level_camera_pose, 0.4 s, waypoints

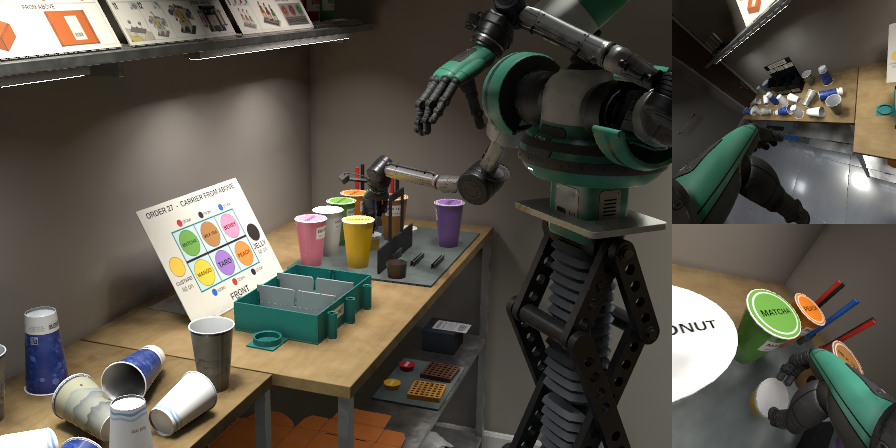R 99 678 2473, 2 100 1, -9 0 100, 38, tips 15 18 125, 24 72 126, 6 72 125, -10 40 66, -22 39 59. L 196 224 1477, 0 100 0, 93 0 37, 96, tips 15 12 123, 21 -106 124, 4 -106 125, -13 -107 122, -28 -104 102. Base. Camera 754, 0 26 97, 100 1 0
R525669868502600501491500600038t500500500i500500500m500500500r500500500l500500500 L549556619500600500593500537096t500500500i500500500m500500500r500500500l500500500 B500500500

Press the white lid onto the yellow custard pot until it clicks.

R525670868502600501491500600028t500507499i499496499m500497499r501500500
